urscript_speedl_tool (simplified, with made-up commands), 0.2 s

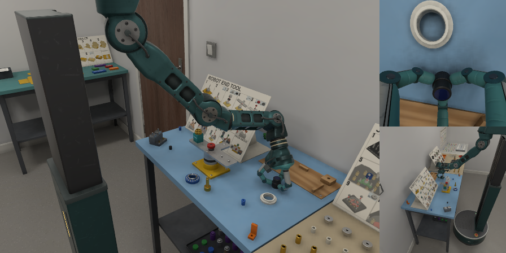R 308 673 877, 0 100 0, -32 0 95, 27, tips 0 -24 136, 19 11 135, -18 10 136. Base. Camera 1529, -1 44 90, 100 2 0

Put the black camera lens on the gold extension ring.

speedl(in_tool([0.000, 0.000, -0.004, 0.00, 0.00, 0.00]), a=5)
rq_move(234)
set_thumb([0.000, 0.000, 0.000])
set_index([0.000, 0.000, 0.000])
set_middle([0.000, 0.000, 0.000])
set_base([0.000, 0.000, 0.00])
